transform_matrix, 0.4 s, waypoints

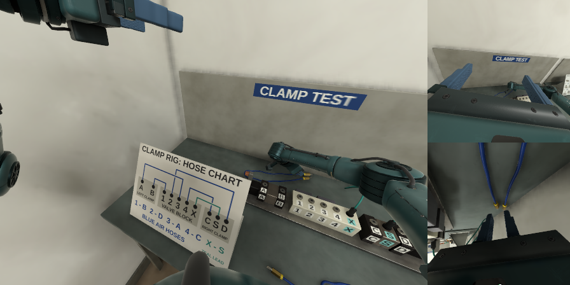R 557 -458 64, 6 -72 -69, 100 10 -1, 24. L 441 66 602, 67 -72 -18, -74 -68 -3, 110. Base. Camera 116 -8 579, 81 -7 -58, -9 -100 0
right matrix: -0.074 0.995 0.064 0.557 0.688 0.097 -0.719 -0.458 -0.721 -0.009 -0.692 0.064; gripper: 0.024
left matrix: 0.102 -0.735 0.670 0.441 -0.152 -0.677 -0.720 0.066 0.983 -0.029 -0.181 0.602; gripper: 0.110
base: 0.000 0.000 0.000

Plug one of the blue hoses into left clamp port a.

right matrix: -0.074 0.995 0.064 0.555 0.688 0.097 -0.719 -0.469 -0.721 -0.009 -0.692 0.058; gripper: 0.030
left matrix: 0.102 -0.736 0.670 0.441 -0.152 -0.677 -0.720 0.066 0.983 -0.028 -0.181 0.602
